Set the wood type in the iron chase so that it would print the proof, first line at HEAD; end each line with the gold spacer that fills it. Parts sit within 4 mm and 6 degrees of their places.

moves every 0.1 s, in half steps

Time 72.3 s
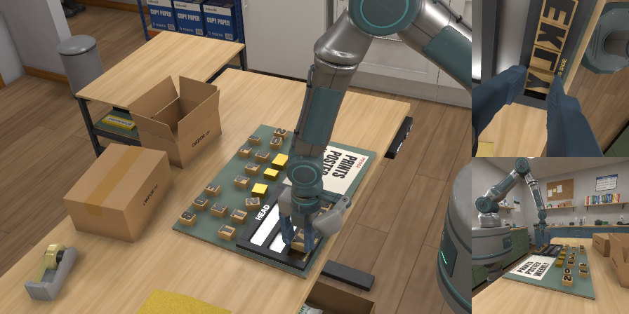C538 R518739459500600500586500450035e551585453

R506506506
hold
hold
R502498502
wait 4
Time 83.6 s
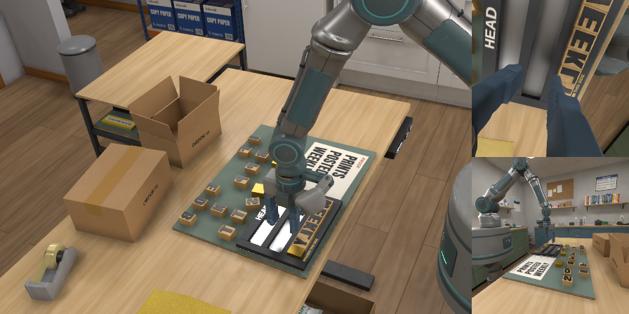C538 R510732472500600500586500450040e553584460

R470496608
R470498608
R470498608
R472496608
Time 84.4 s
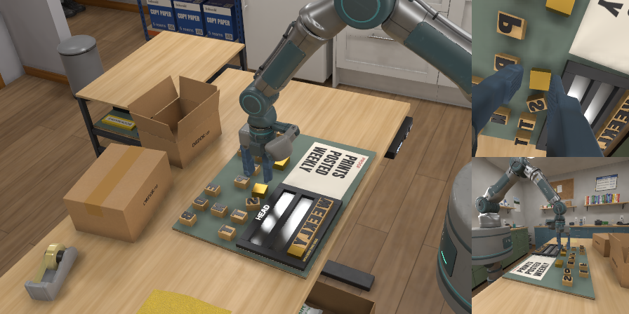C538 R497732519500600499586499450040e552598485

R473504594
R480508571
R488508543
R495502516
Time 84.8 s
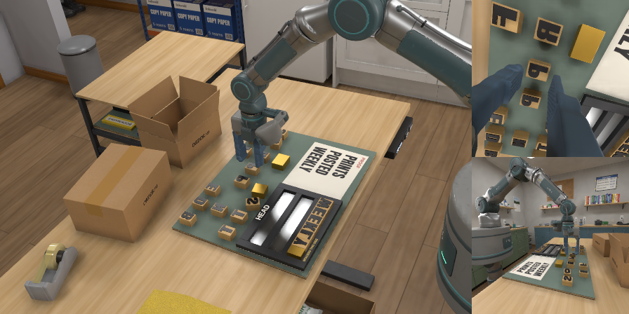C538 R492734535500600499586499450040e551608493

hold
hold
R502498498
hold
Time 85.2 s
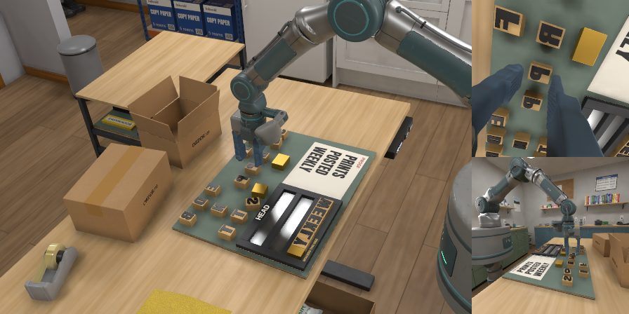C538 R492734536500600500586500450040e551608493

hold
R502496496
hold
R502498496
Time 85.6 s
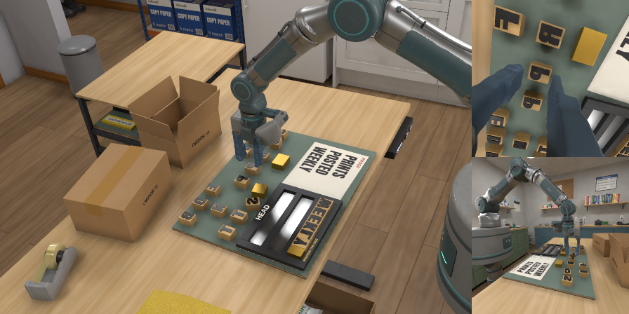C538 R492734536500600500586500450040e551608493

hold
hold
R502510498
R502524498
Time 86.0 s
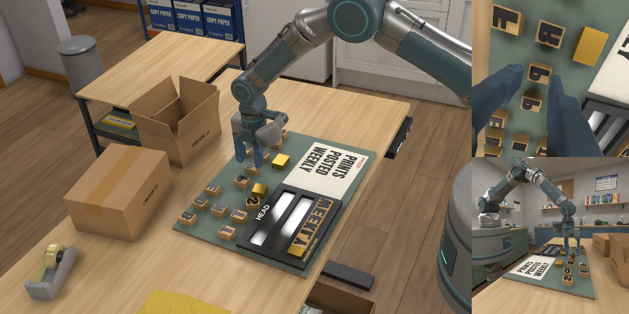C538 R492736535500600500586500450040e551609494

R502528498
R502524498
R502516498
R502510498
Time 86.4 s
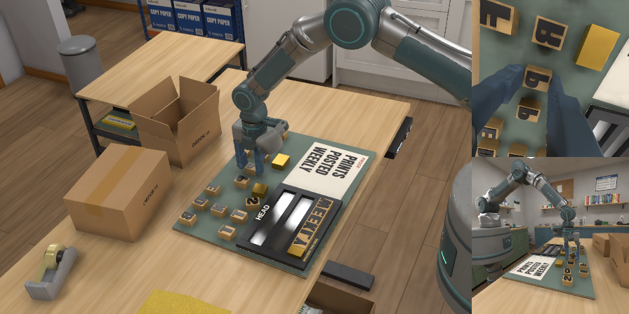C538 R492741536500600500586500450040e550612494

R502504498
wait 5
R502496496
hold
R500496498
hold
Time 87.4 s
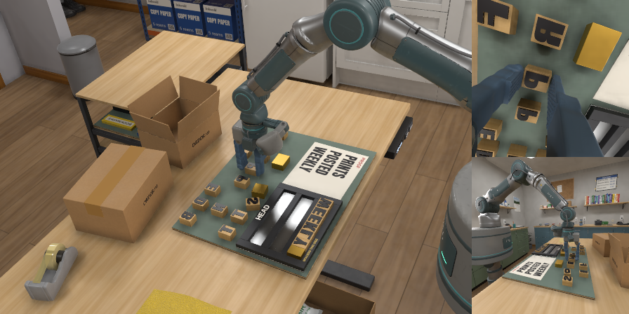C538 R492742535500600500586500450040e549613495

hold
R502496498500498500489
hold
hold
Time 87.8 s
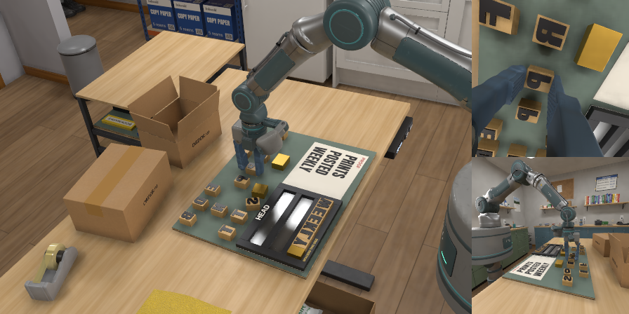C538 R492742535500600500587500450035e549613495

hold
R502482498
R502456498
R513444485500500500490
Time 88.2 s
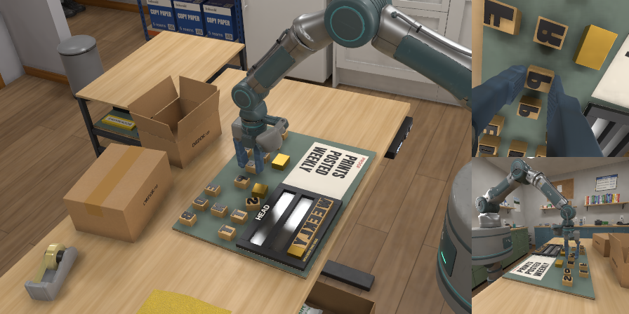C538 R492738535500600500587500450035e550610494

R530454466
R549474443
R566484426500502500500
R576490416
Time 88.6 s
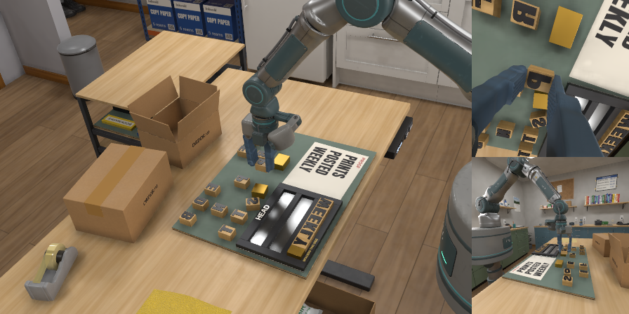C538 R501732525500600501587501450035e555597488

R580494416
R580500416
R580502414
R570506422
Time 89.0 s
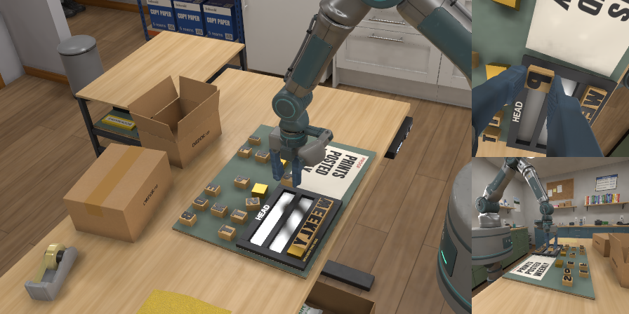C538 R516732509499600501586501450035e560586481

R555510439
R534510462
R515504485
hold
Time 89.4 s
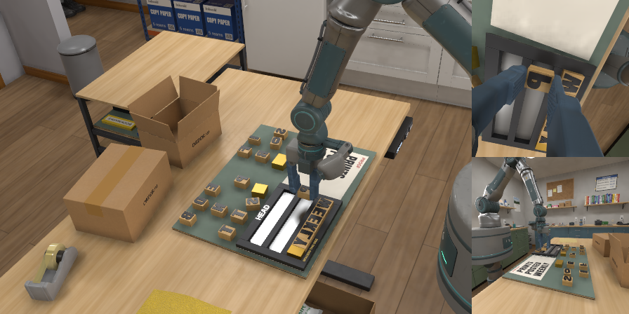C538 R526734498500600500586500450035e561583478

hold
hold
R500508498
R500520496
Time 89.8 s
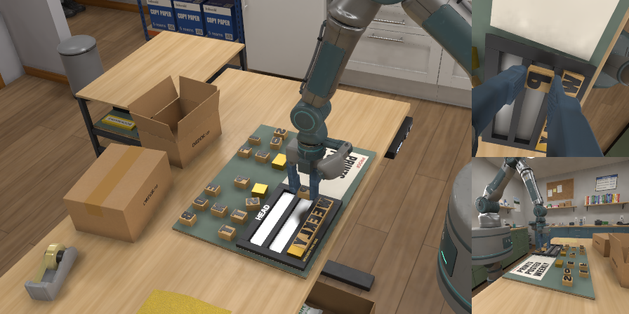C538 R526735498500600500586500450035e560584478

R500524496
R502518498
R504510502
R504504504
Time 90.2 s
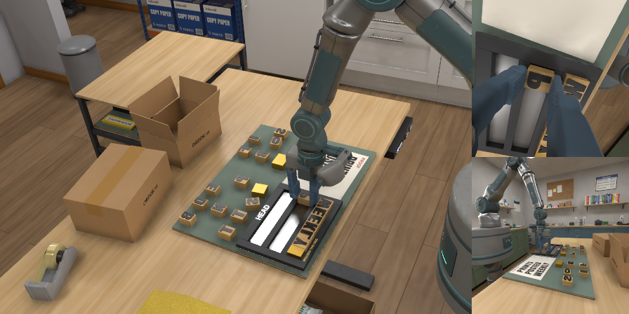C538 R525739498500600500586500450035e558587480

hold
R502498500
R502498500
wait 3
R502498498500500500510
R502498498500500500505
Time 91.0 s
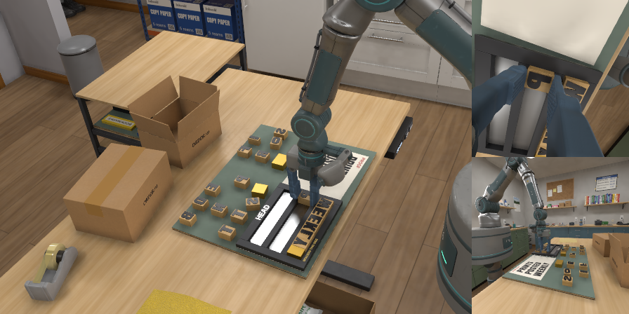C538 R526740499500600500586500450035e558588480

hold
hold
R502496498
R504494498
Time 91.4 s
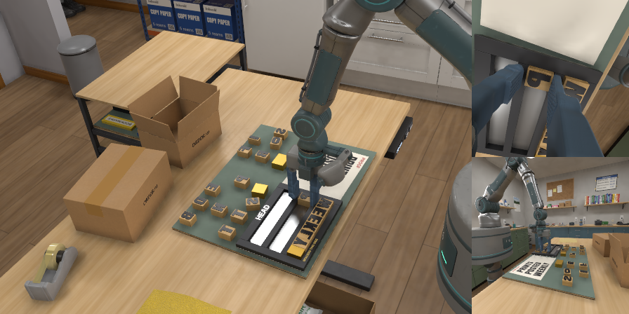C538 R526740499500600500586500450040e558588480

R504484498
R504468498
R501462510
R494472534500498500500
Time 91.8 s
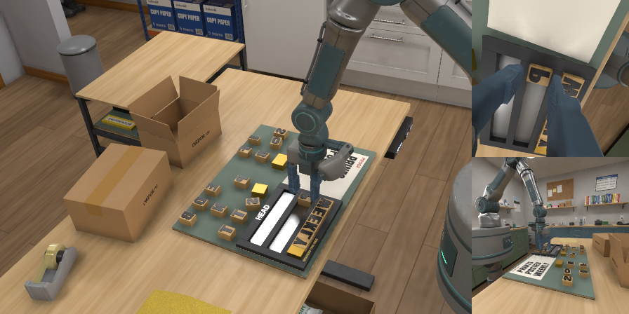C538 R526735499500600500586500450040e561584479

R485484565500494500500
R479490587500492500500
R477490597500492500500
R477494599502494500500
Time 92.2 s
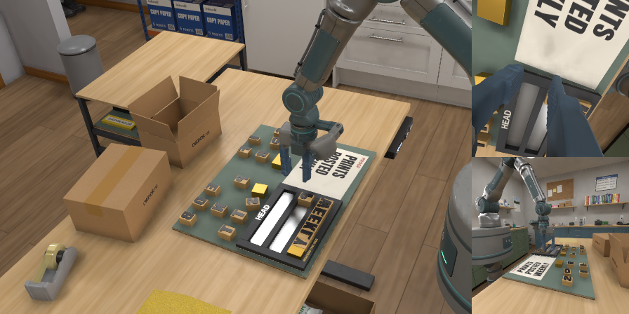C538 R522732516500600499589500454040e563587487

R477496599502492500500
R477498599502492500500
R475496601502492500500
R475496599502492500500
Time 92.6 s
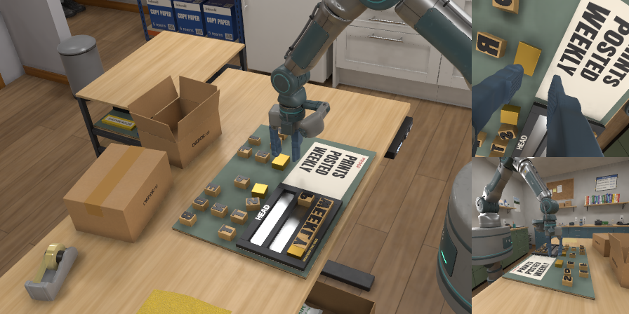C538 R517732538501600499591499459040e563596497

R475498599502492502500
R477500599502492502500
R481504589502494502500
R484508569502496500500
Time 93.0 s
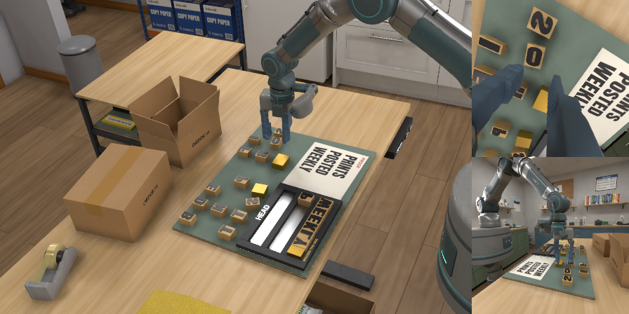C538 R512733560500600499593500464040e563608507

R490508541502496500500
hold
R500498500
hold
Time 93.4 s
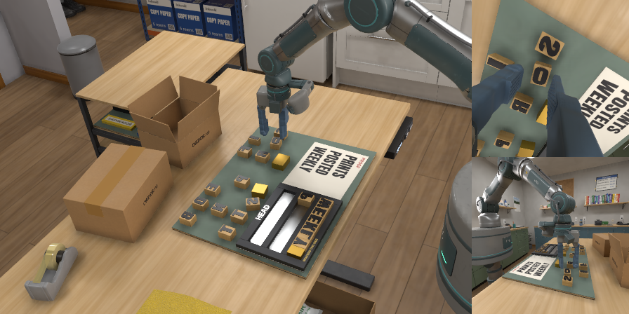C538 R511734565500600500594499466040e562612509

hold
hold
R502496498500500500492
hold
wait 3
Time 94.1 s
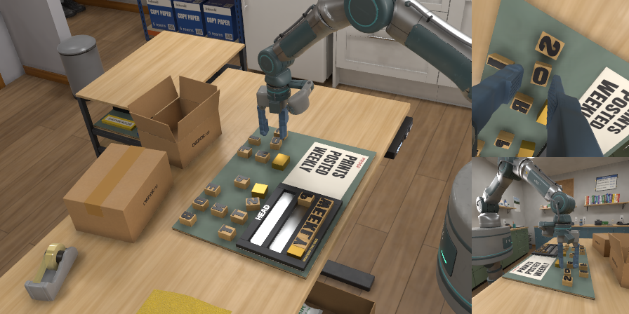C538 R511734565500600500594500466040e562612509

hold
hold
hold
R502500498
R500510498
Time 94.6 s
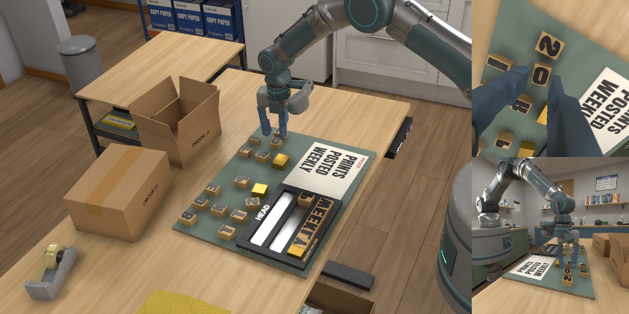C538 R511734565500600500594500466032e562613509

R500524498
R500528498
R502524498
R502516498502500502500
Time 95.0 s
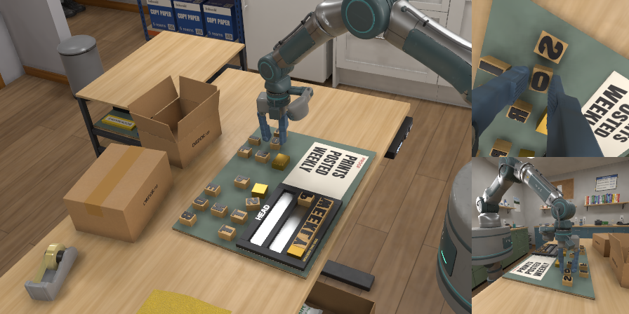C538 R510740565501600500594499466032e561617510

R502510498
R502502498
hold
hold
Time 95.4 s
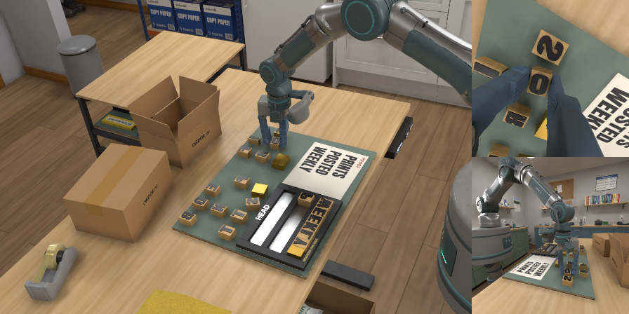C538 R510742565500600500594500466032e561617511

R502496498500500500489
hold
hold
hold
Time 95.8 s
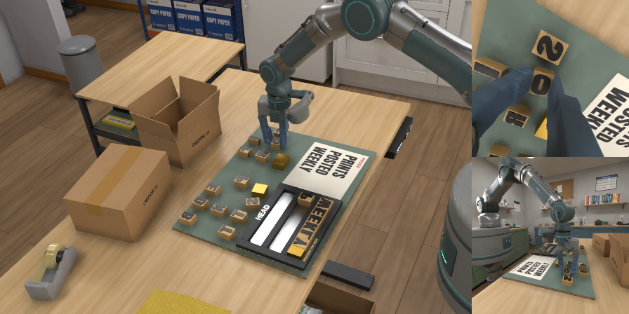C538 R510742565500600500594500466027e561617511

R502492498
R502470498
R502446494500502500490
R502448472500516500500
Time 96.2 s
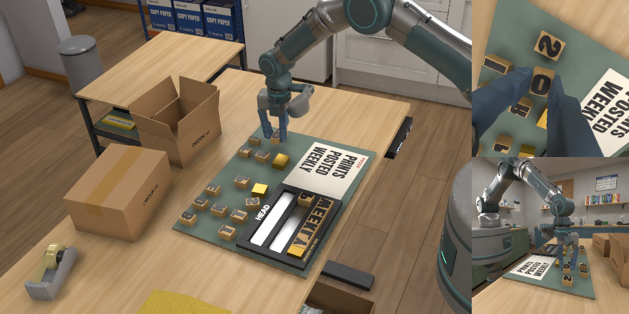C538 R510735565500600500593500464027e562613510

R503464446500534500500
R504480420500550500500
R505486404498560500500
R508492395498564500500
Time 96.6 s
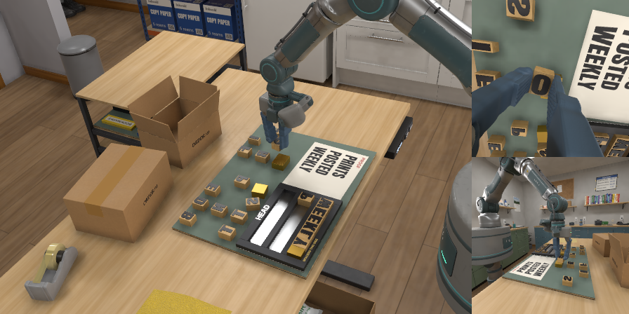C538 R511731547500600501573501432027e562602501

R508496395498566500500
R506498396498566500500
R506498396498566500500
R506498396498568500500
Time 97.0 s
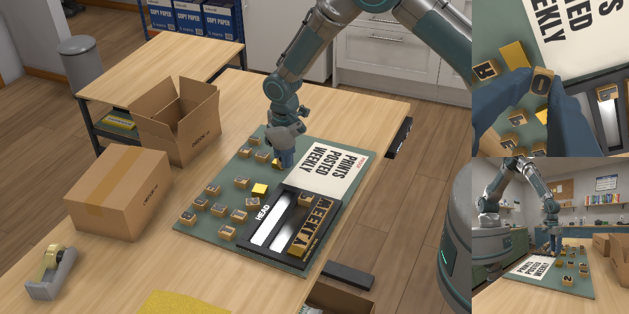C538 R512732525500600501532501405027e560593491

R506498396498568500500
R506498396500566500500
R508498395500566500500
R508498395498566502500
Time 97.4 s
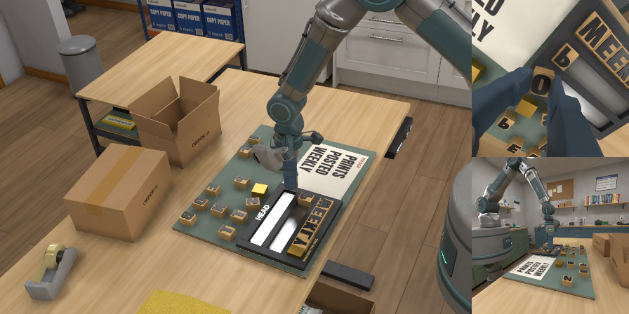C538 R513732503500600501483501401027e558587479

R507502400498564502500
R506508418498554500500
R505512442498538500500
R502508470498520500500
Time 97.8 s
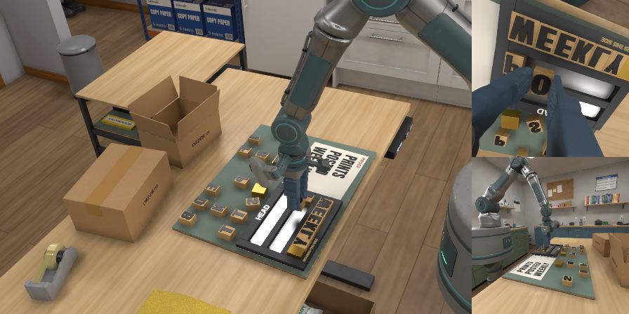C538 R514734488500600500451500413027e555585471

hold
hold
hold
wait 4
R502508498
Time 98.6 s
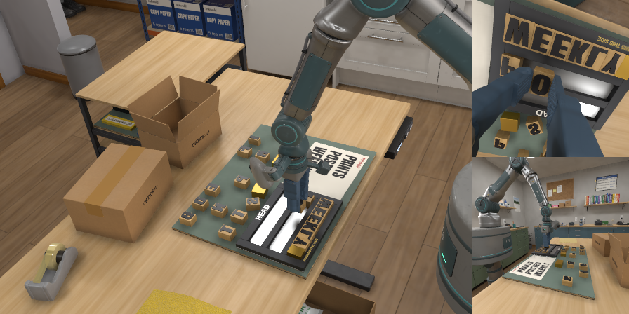C538 R514734488500600500450500413027e555586470

R502520498502502500500
R502522498
R502516498
R502508498
